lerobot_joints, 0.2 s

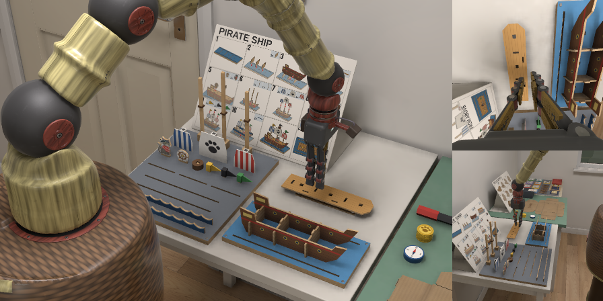R joints 9 51 26 70 0 34 -111, 687 -107 71, -1 0 -100, -98 -20 1, 16. Torso joints 407. Base. Camera -507 -922 1207, 59 55 -59, 67 -74 -2
{"j1.pos": 9.3, "j2.pos": 50.7, "j3.pos": 26.3, "j4.pos": 69.6, "j5.pos": -0.1, "j6.pos": 33.7, "j7.pos": -110.8, "grip.pos": 12, "t1.pos": 407.1, "forward.pos": 0.0, "left.pos": 0.0, "turn_left.pos": 0.0}

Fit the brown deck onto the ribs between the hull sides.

{"j1.pos": 8.2, "j2.pos": 55.5, "j3.pos": 24.5, "j4.pos": 64.6, "j5.pos": 0.6, "j6.pos": 35.4, "j7.pos": -110.3, "grip.pos": 39, "t1.pos": 407.0, "forward.pos": 0.0, "left.pos": 0.1, "turn_left.pos": 0.0}
